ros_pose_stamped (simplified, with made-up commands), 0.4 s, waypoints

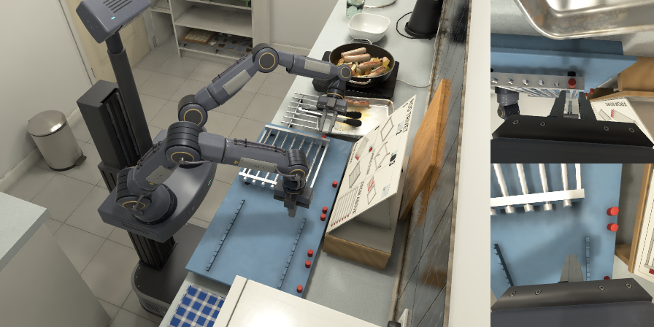R 548 -65 117, 0 0 -100, 100 0 0, 0. L 549 348 124, 0 -82 -57, 100 -2 3, 24. Base. Camera 744 -814 1164, -29 62 -73, 92 38 -5
right_pose: {position: {x: 0.5481, y: -0.0649, z: 0.1174}, orientation: {x: 0.706, y: 0.708, z: 0.000, w: 0.000}}
right_gripper: {position: 0.0000}
left_pose: {position: {x: 0.5493, y: 0.3479, z: 0.1243}, orientation: {x: 0.637, y: 0.615, z: -0.324, w: 0.333}}
left_gripper: {position: 0.0241}
base: {forward: 0.0000, left: 0.0000, turn_left: 0.000}

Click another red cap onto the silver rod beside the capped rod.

right_pose: {position: {x: 0.5482, y: -0.0649, z: 0.1172}, orientation: {x: 0.706, y: 0.708, z: 0.000, w: 0.000}}
left_pose: {position: {x: 0.5668, y: 0.3017, z: 0.1361}, orientation: {x: 0.779, y: 0.530, z: -0.196, w: 0.271}}
left_gripper: {position: 0.0271}
base: {forward: 0.0000, left: -0.0001, turn_left: 0.000}
